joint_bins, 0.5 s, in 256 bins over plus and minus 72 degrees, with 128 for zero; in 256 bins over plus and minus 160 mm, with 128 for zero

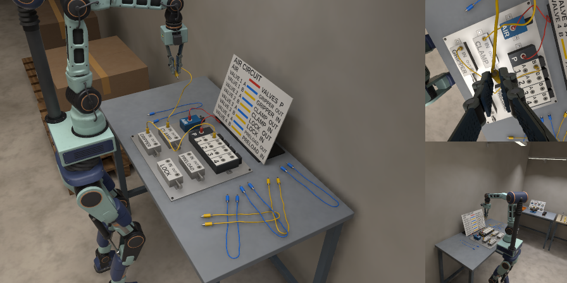R joints -13 0 -17 101 2 79 -89, 414 -23 362, 0 3 -100, 99 -11 -1, 13. Torso joints 414. Base. Camera -188 -1448 1161, 38 70 -61, 88 -48 1

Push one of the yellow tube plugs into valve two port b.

149 143 113 118 153 127 112 0 128 128 128 128
